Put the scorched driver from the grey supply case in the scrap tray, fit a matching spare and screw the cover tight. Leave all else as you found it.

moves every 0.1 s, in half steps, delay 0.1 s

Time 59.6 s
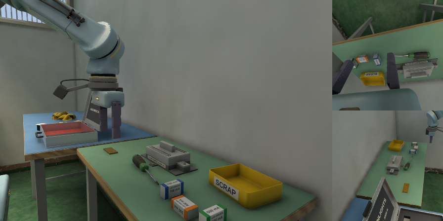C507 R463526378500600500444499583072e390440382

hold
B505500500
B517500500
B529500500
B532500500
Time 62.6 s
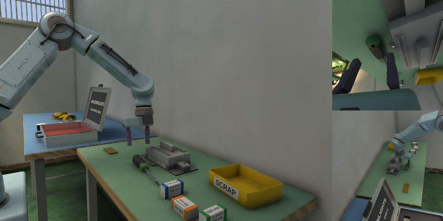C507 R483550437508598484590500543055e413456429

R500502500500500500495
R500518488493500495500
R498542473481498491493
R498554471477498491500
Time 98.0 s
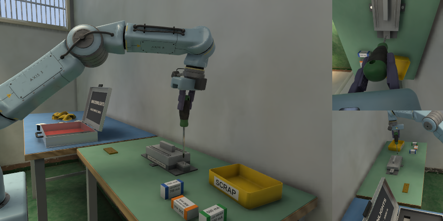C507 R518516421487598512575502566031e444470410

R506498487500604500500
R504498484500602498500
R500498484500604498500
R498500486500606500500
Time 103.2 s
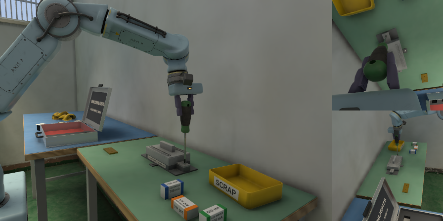C507 R513521414511599488416503446031e431455396

R515504494498412500500
R508494499498448498500
R500484502498494498500
R491482505498546498500
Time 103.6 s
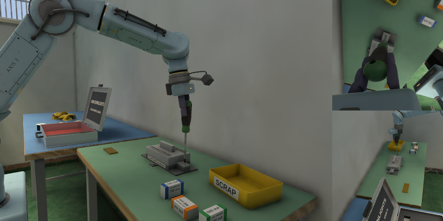C507 R515521413516599496462502408031e431455389

R487488506500584498500
R489490508500602498500
R488490510500610498500
R490492515500614500500
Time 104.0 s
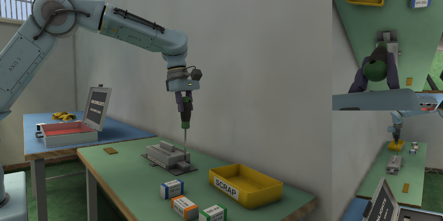C507 R513518414513598487420503440031e430455396

R493494517500616500500
R497498518500616500500
R500500516500618500500
R504500517500616500500
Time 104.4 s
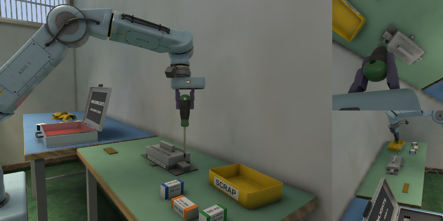C507 R511516418498598482403502524031e434460404

R510500518500618498500
R512500514500618498500
R513500508500616500500
R516500504502612500500
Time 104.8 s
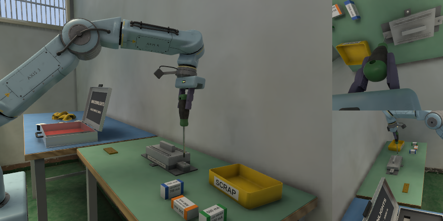C507 R513516421485598490459503591031e441467409

R516502502502610500500
R514500498500606500500
R515500496500604500500
R513500494500604500500
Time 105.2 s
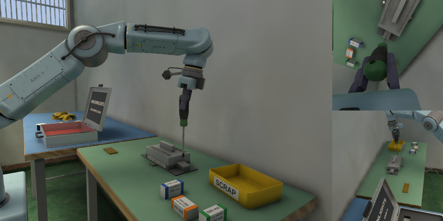C507 R516516422483598505540502592031e444471409

R511500492500602500500
R510498489500602498500
R506498487500602498500
R504498486500602500500
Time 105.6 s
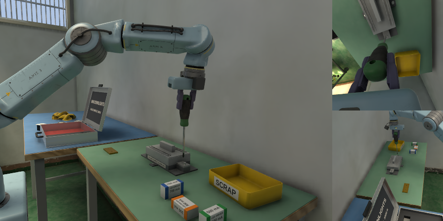C507 R519516420491598516593502536031e442469411

R502500484500604500500
R498500484500606500500
R494498485500608500500e469494546
R492498487500606500500
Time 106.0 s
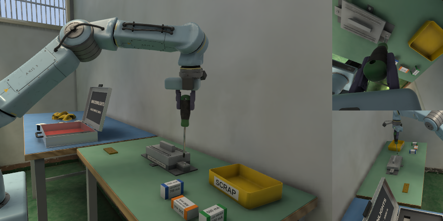C507 R520516417505598517591502459031e436465416

R490500488500606500500
R487498490500606498500
R485500494500608498500
R484500498500610500500
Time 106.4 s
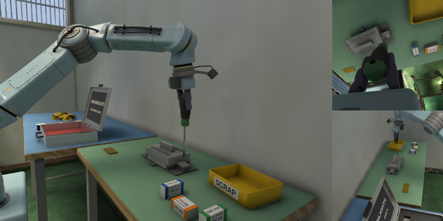C507 R517516414516598509533503406031e430466428

R484500500500608500500
R486500502498588500500
R490500502498562500500
R496500501500534500500
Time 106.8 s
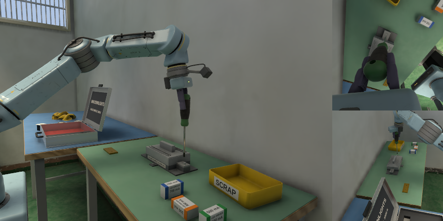C507 R514516414517598495457503410031e428474441

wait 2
R500500500500500500500
hold
R500500498
R505510497
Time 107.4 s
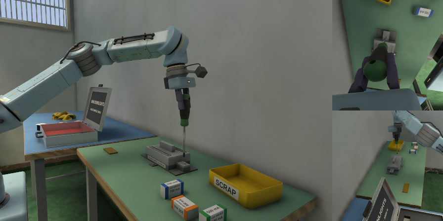C507 R514516414516598492444502417031e428476443

R507522493502500502500
R507526495
R502520498500498500500
R502512500500478500500
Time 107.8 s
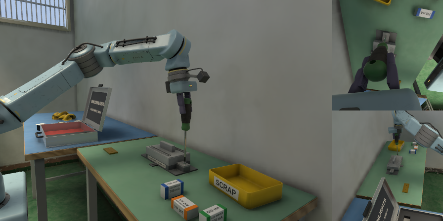C507 R515520413515599492444502417031e430477443

R506504499500454500500
R512504498500426500500
R516504500500402502500
R518504503500392502500
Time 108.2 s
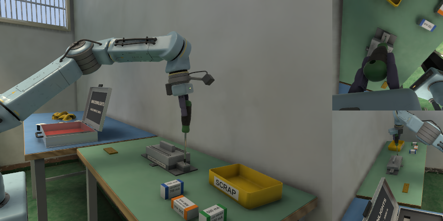C507 R516521413518598498475502403031e429473439

R518504505500388502500e519474438
R515504510500388502500e525486441
R512504512500390502500e526492445
R508504513500392500500e528498450
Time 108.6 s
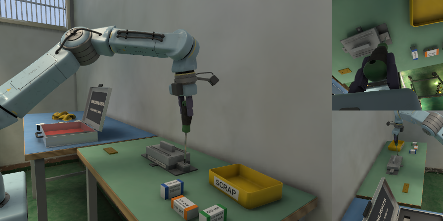C507 R519521414513599511555502416031e433467425

R504504515500392500500
R502504516500392502500
R499504518500392502500
R496504516500394502500
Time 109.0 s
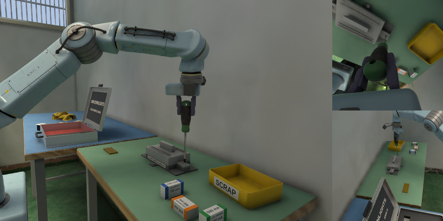C507 R520521417501599517599502483031e439467415

R492504515502394500500
R488504512502394502500
R486504510500392502500
R485504508500392502500
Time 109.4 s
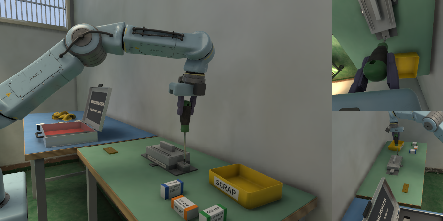C507 R519521420489599512580502560031e443470410

R483504504500392502500
R482504499500390502500
R481504495500388502500
R483504491500386502500
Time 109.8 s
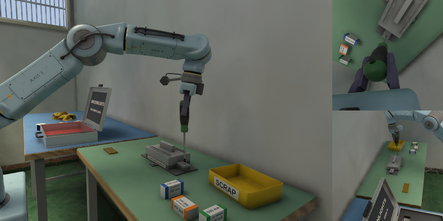C507 R515521421484599499509502600031e443470409

R486504488498382502500
R488504484498382502500
R493504481498384502500
R495504479498384502500
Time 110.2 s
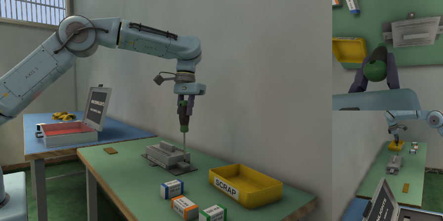C507 R512521419491599487428502570031e438464406

R501504480496384501500
R505504481496384501500
R509504481498386502500
R513506482498390500500
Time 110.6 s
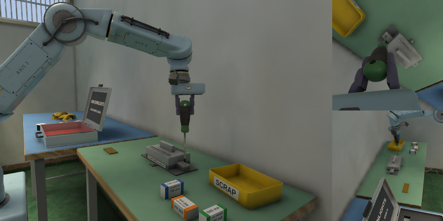C507 R512521416504599484401503488031e433458400

R516506486498394500500
R518506490498398500500
R517504494498408498500
R509494497498444498500
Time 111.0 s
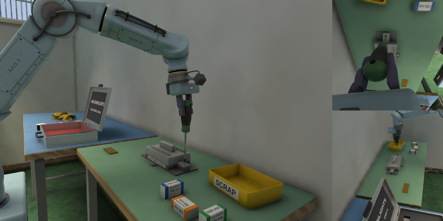C507 R514521413514599492441502420031e431455391

R500484500499488496500
R493482503499542496500
R487486506500582500500
R488492510500602500500
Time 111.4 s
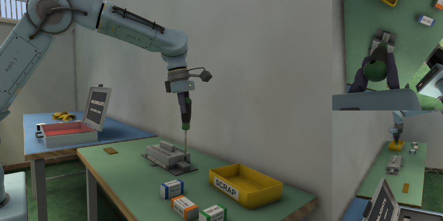C507 R514518413517598493450503413031e430454390

R488490512500610498500
R490492515500612500500
R492494515500616500500
R497498518500618500500
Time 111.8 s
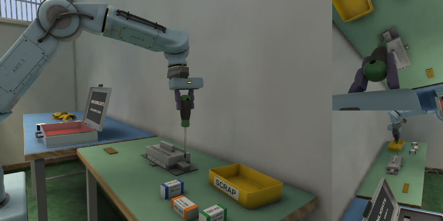C507 R512516415507598483403503477031e431457399

R501498518500618500500
R506500517500618500500
R508500515500616498500
R510500514500616498500
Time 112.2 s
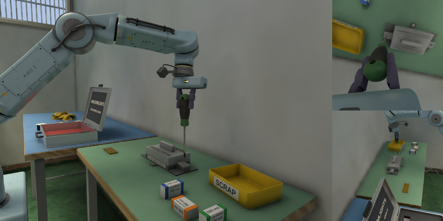C507 R512516419491598484422502562031e438464407

R513500510502618500500
R515502506502614500500
R516502502500610500500
R514500500500606500500
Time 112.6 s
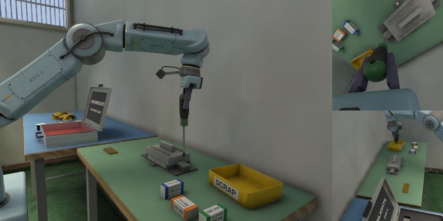C507 R515516421482598498499502600031e444470409

R515500496500604500500
R513498492500602498500
R511500492500602498500
R510498489500602500500
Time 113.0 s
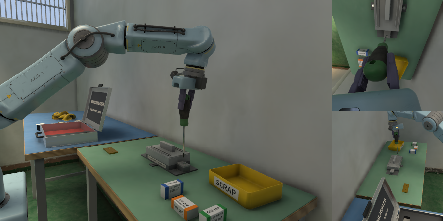C507 R518516421486598511571502571031e444470409

R508500487500602500500
R504500484500602498500
R500498486500604498500e471484532
R498498486502606500500e470488540
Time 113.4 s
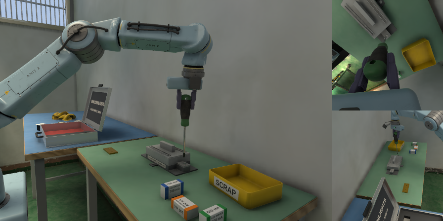C507 R520516418498598518600502500031e439467412

R496498485502608500500
R492498485500606500500
R490500488500606500500
R487500492500606498500
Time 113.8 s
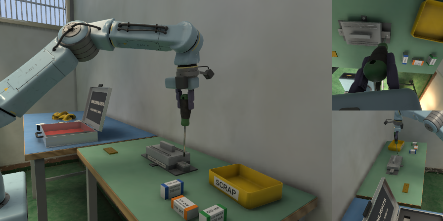C507 R519516415511598514569503427031e433465421

R485500492498606500500
R484500496500610500500
R484500500500610498500
R486498502500590500500
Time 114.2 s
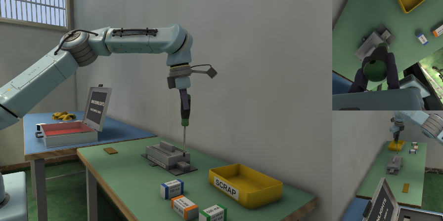C507 R516516413518598501493503400031e428469434

R490500502500564500500
R494500501500538500500
R498500502
hold
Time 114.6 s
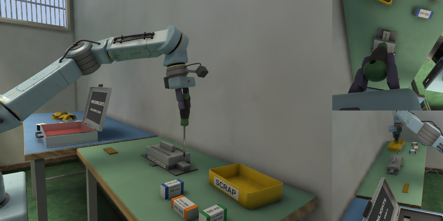C507 R514516413516598492444503417031e428475442

hold
R502512498
R507524495
R507526497500500502500
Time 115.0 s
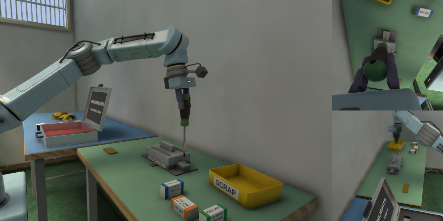C507 R514517413516598492444503417031e428476442

R502520498500496502500
R502510498500476500500
R507504497500452500500
R512504498500422502500e504470462
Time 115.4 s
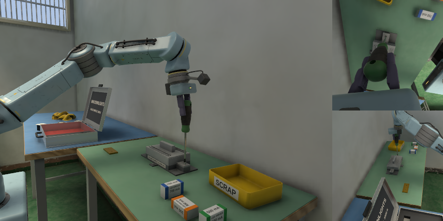C507 R515521413516598493450502413031e429476442

R516504500500400502500e508464447
R516504502500390502500e513464437
R515504506502388502500e520472434
R515504510500388502500
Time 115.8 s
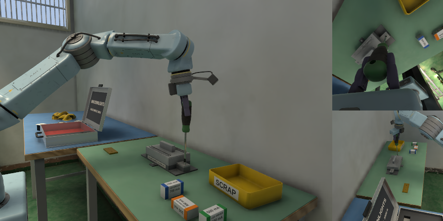C507 R518521413517598505517502402031e430469432

R512504514500392502500
R508504515500392502500
R506506515502392502500
R502506516502392502500
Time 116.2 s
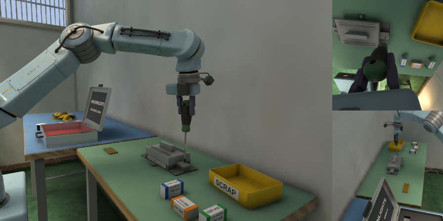C507 R520521416507599515584502446031e436466419

R497506518502392502500
R493506517500394500500
R489506517500392502500
R488506514502392502500
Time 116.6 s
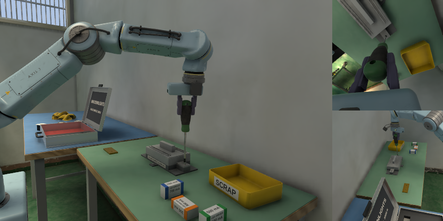C507 R520521419494599515597502525031e441468412

R486506510501392504500
R483506508501394504500
R481506503500392502500
R480504499500390502500
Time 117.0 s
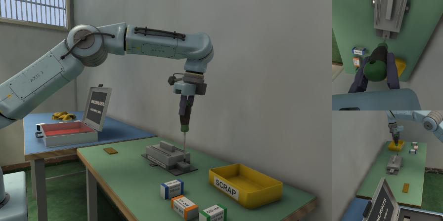C507 R517521421485599506548502588031e444470409

R482504495499386504500
R483504491499384504500
R484504487497382504500
R486504484497382504500
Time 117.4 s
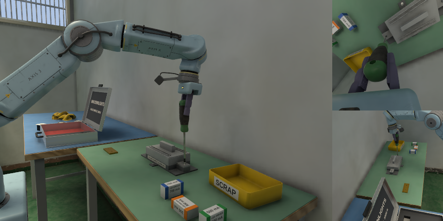C507 R513521421486599492465502594031e441467408

R491504480497382504500
R495504479498382502500
R501504480498382502500
R507504479498384502500
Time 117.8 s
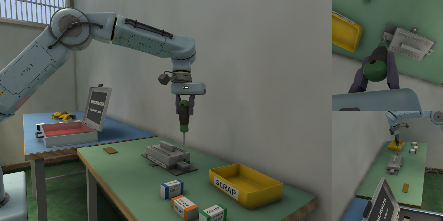C507 R511521417498599484405503530031e435460403

R511504481498386502500
R513506484498390500500
R514506488498394500500
R517506492498398500500
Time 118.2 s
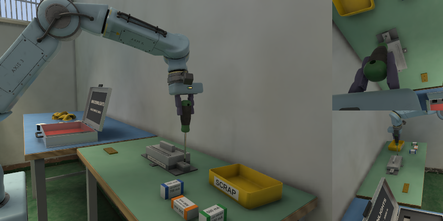C507 R513521414511599488415503447031e431456395

R515504494498412500500
R509494497498448498500
R500484500499494496500
R491482505498546498500
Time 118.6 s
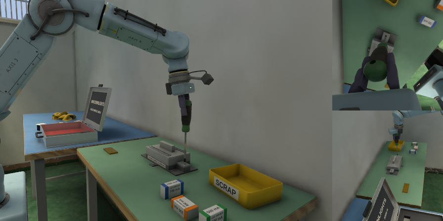C507 R515520413516599496462502408031e431455389

R485486506500586500500
R488490510500602498500
R488490512500610498500
R490492515500614500500
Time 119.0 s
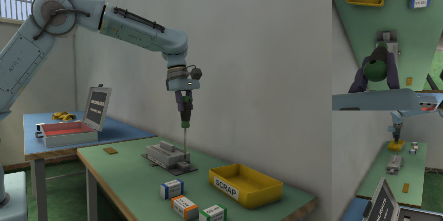C507 R513517414513598487420503440031e430455395

R494496515500616500500
R497498518500616498500
R501498518500616498500
R506500517500618500500
